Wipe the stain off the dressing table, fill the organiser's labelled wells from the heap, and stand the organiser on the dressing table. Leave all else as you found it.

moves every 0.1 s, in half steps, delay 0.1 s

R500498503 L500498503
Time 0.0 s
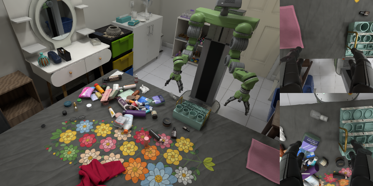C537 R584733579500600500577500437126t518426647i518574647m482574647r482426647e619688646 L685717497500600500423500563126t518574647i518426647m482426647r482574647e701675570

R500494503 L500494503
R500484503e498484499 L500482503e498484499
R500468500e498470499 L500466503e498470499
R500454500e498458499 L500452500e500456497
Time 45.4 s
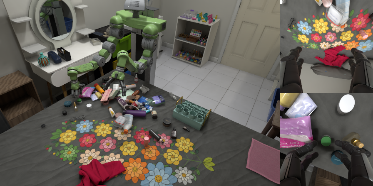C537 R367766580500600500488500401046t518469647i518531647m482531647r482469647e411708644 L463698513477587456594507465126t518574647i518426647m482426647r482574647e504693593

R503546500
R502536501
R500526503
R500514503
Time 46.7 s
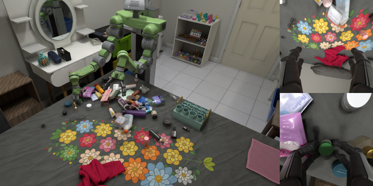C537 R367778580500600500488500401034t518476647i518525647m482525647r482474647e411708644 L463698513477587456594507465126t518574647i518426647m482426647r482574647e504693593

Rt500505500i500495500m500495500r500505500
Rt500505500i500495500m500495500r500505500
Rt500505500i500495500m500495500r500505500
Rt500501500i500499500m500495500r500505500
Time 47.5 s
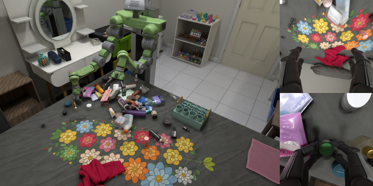C537 R367778580500600500488500401019t519483646i518518646m482517646r482482646e411708644 L463698513477587456594507465126t518574647i518426647m482426647r482574647e504693593

R502494501
R502482501
R502464501
R506432499
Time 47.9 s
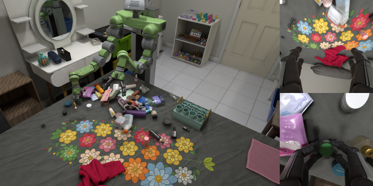C537 R367775580500600499488499401019t519483647i518518646m482517646r482482646e411709644 L463698513477587456594507465126t518574647i518426647m482426647r482574647e504693593

R512408495
R527398483
R543402476500498500500t500509497i500488496m500489496r500511496
R554406470t500510496i500487495m500487495r500513495
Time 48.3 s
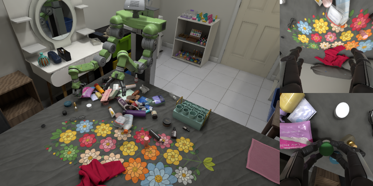C537 R371758577500600499489499401019t519483647i518518646m482517646r482482646e412708643 L463698513477587456594507465126t518574647i518426647m482426647r482574647e504693593

R558410468501496498500i500486495
R561412467501494498500
R567416467501492498500
R574422468502490501500
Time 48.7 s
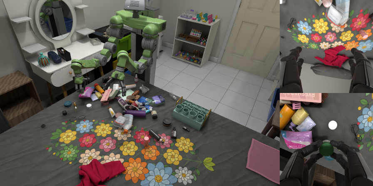C537 R383740570500600499492499400017t519484646i518517646m482517646r482483646e416701637 L463698513477587456594507465126t518574647i518426647m482426647r482574647e504693593

R578430472502488501500
R586446478501484498500
R587462484501482498500
R570480494500484500500
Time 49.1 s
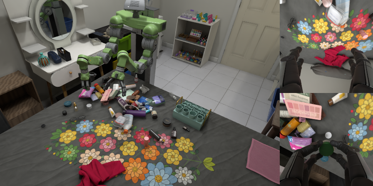C537 R400728564500600500502500400017t519484646i518517646m482517646r482483646e424693632 L463698513477587456594507465126t518574647i518426647m482426647r482574647e504693593

R551490498500488500500
R527498502
Rt499506498i501491497m501492498r501508498
Ri501491497r501508498
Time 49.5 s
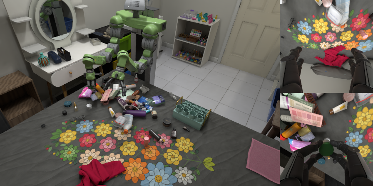C537 R409726563499600500509500400017t519484646i518517646m482517646r482483646e430691632 L463698513477587456594507465126t518574647i518426647m482426647r482574647e504693593

Ri501491497r501508498
Ri501491497m501491497r501508497
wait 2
B499501501
B498503502
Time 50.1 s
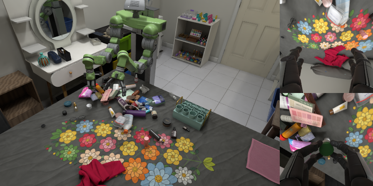C537 R409726563500600500509500400018t519484646i518518646m482517646r482483646e430691632 L463698513477587456594507465126t518574647i518426647m482426647r482574647e504693593

B497504503
B497505503
B496506504
B496508505
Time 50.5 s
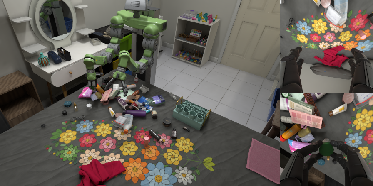C537 R412726562500600500510500400018t519484646i518518646m482517646r482483646e433691631 L466698512478587456594507466126t518574647i518426647m482426647r482574647e508693593

B495508506
B495509506
B494509506
B494509505
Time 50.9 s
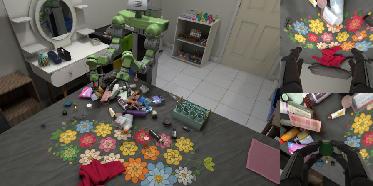C537 R417726560500600500511500401018t519484646i518518646m482517646r482483646e436691630 L472698511478587455594507467126t518574647i518426647m482426647r482574647e512693593

Ri501491497m501491497r501508498 B494509506
Ri501491497m501491497r501508498 B495508506
Ri501491497m501491497r501508498 B495508505
Ri501491497m501491497r501508497 B495507504
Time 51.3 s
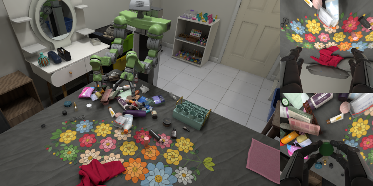C537 R424726558499600500513500401018t519483646i518518646m482517646r482483646e442691628 L480698511479587455595507469126t518574647i518426647m482426647r482574647e518693593

Ri501491497m501491497r501508497 B496506504
Ri501491497m501491497r501508497 B497505504
Ri501491497m501491497r501508497 B498504503
Ri501491497m501491497r501508497
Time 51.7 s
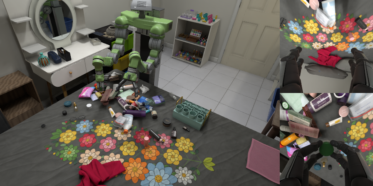C537 R428726557499600500514500401018t519483646i518518646m482517646r482483646e446691627 L485698510479587455595507470126t518574647i518426647m482426647r482574647e522693593

Ri501491497m501491497r501508497 B499501501
Ri502491497m502491497r502508497
Ri502491497m502491497r502508497 B499502501
Ri502491497m502491497r502508497 B498503502
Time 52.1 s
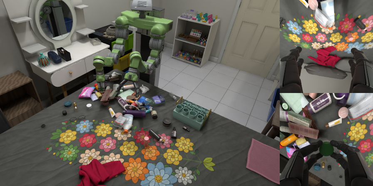C537 R429726557500600500514500401018t519484646i518518646m482517646r482483646e447691627 L486698510480587455595507471126t518574647i518426647m482426647r482574647e523693593

Ri502491497m502491497r502508498 B497505503
Ri502491497m502491497r502508498 B496506504
Ri502491497m502491497r502508497 B495507505
Ri502491497m502491497r502508497 B495508505
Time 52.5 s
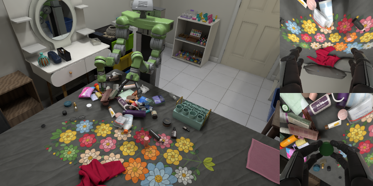C537 R433726556500600500515500401018t519483646i518518646m482517646r482483646e449691626 L490698510480587454596507471126t518574647i518426647m482426647r482574647e526693593

Ri502491497m502491497r502508497 B495508505
Rt499507497i502491497m502491496r502508497 B495509506
Ri502491497m502491496r502508497 B494509506
Ri502491497m502491497r502508497 B494509506
